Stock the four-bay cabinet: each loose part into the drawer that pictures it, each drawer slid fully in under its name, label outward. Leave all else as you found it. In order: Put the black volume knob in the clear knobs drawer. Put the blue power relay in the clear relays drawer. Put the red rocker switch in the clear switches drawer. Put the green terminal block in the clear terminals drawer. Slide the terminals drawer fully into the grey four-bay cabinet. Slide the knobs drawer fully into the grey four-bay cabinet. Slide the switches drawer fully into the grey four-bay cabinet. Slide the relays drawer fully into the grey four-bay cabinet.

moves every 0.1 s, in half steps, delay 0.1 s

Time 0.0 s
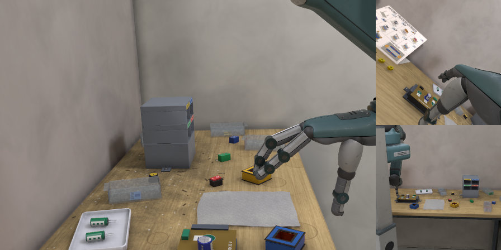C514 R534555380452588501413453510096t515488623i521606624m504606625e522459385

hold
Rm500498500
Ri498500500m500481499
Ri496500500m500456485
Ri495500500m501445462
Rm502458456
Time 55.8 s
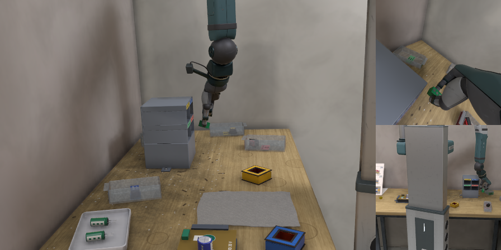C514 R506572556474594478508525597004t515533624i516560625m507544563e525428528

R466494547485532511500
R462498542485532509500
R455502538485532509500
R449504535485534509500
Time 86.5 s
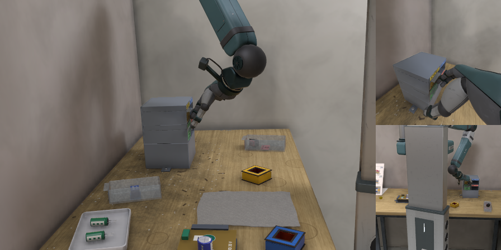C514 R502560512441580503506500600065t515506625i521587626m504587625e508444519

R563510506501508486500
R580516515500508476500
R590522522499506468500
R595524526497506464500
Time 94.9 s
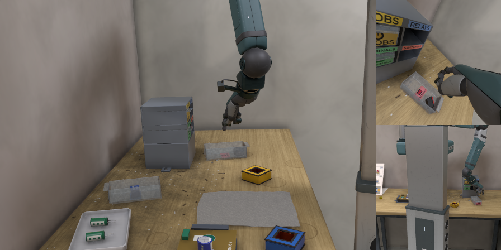C514 R529577534488599497491502600000t533578594i529610621m505540564e535440532

R507502509
hold
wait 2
Rt500498503i499500501m500500501
Rt499486514i497499501m500498512
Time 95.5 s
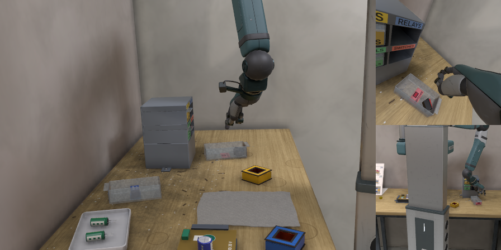C514 R529577536486599499493500600000t533578595i529610621m505540564e536441532

Rt494456530i495498502m500510540
Rt488435529i494498502m499541557
Rt487432516i495496502m499565546
Rt488453503
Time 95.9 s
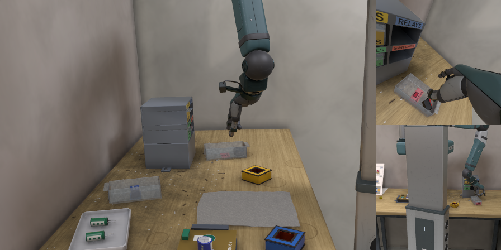C514 R529577536486599499493500600057t523519627i522608623m505574622e536441532

Rt493473497i499498501m499530503
Rt496486496m500512499
Rt498491497
Rm500503500
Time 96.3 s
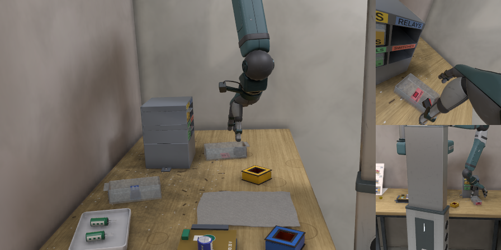C514 R529577536486599499493500600096t516491624i521606624m504606625e536441532

hold
hold
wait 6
R500508500t500511502i500495501m500494500
R500518500t500518502i500488501m500488500
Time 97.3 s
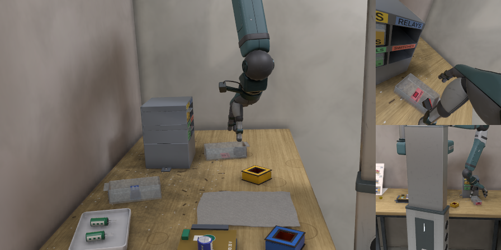C514 R529578536486599499493500600096t515490623i521605625m504605625e536441532

R500524498i500486501m500488500
R500528500t500505500i500488500m500488500
R500530500t500503500i500496500m500495500
R500530500t500505500i500496500m500495500
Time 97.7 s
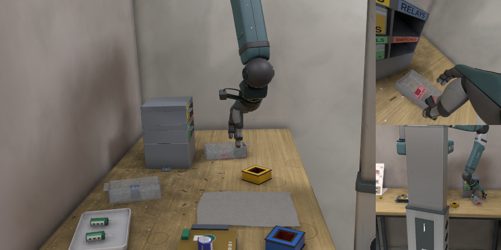C514 R529583535486599499493500600071t515504625i521589625m504591625e536447532

R500528500t500505500i500495500m500495500
R500522500t500504500m500495500
R500512500t500503500i500495500m500495500
R500504500t500503500i500495500m500495500
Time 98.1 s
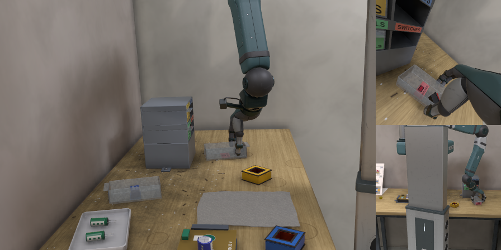C514 R529588535486599499493500600061t515509625i521584625m504586625e536452531

Rt500503500i500495500m500495500
Rt500503500i500495500m500495500
Rt500504500i500495500m500495500
Rt500499500i500501500m500495500
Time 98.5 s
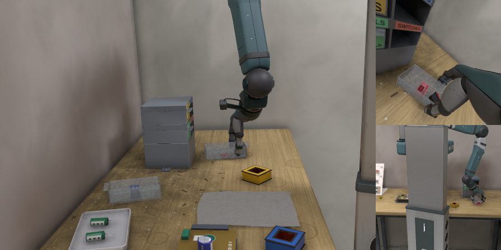C514 R529588535486599499493500600054t515511625i521579626m504580625e536452531

Rt500501500i500499500m499500500
Rt500506500i500497500m500500499
Rt500508499i500495499
Rm500498499
Ri500495499m500497500
